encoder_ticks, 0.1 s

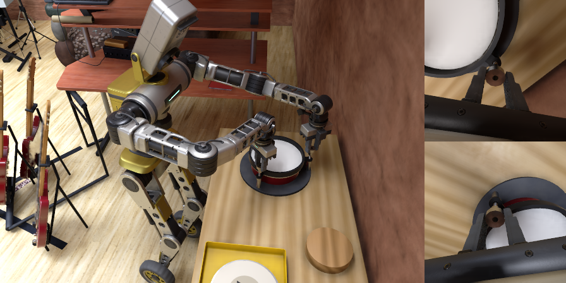R joints 88 8 -95 82 89 -84 -160, 447 27 135, 0 0 -100, -81 59 0, 28. L joints 74 17 -57 46 -121 98 159, 602 197 135, 0 0 -100, 69 73 0, 29. Torso joints 449. Base. Camera 691 -867 1060, -34 67 -66, 91 42 -3
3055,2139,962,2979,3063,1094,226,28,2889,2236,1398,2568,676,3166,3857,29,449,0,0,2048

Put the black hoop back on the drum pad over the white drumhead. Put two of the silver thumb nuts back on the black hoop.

3051,2138,960,2977,3060,1096,226,18,2887,2236,1397,2566,675,3162,3855,18,449,0,0,2048
